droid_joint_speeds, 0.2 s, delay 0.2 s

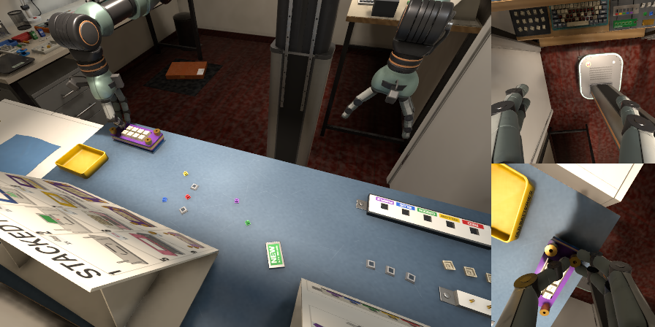R joints -7 30 98 30 -89 154, 380 -392 47, 0 0 -100, -87 -50 0, 7, tips 0 -13 145, 12 14 147, -12 10 146. L joints -46 12 132 9 -85 90, 173 263 62, -1 -1 -100, -13 -99 1, 126, tips 0 75 145, 12 -74 147, -12 -74 147. Torso joints 902. Base. Camera 757 152 471, -61 -27 -75, -37 93 -3

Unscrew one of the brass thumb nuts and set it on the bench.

[-0.01, -0.04, 0.03, -0.08, -0.04, -2.12, 1.00, 0.000, 0.000, 0.000, 0.000, -0.009, -0.002, 0.000, 0.000, 0.000, 0.00, 0.00, 0.00, 0.00, 0.00, 0.00, 0.00, 0.000, 0.000, 0.000, 0.000, 0.000, 0.000, 0.000, 0.000, 0.000, 0.000, 0.000, 0.000, 0.00]
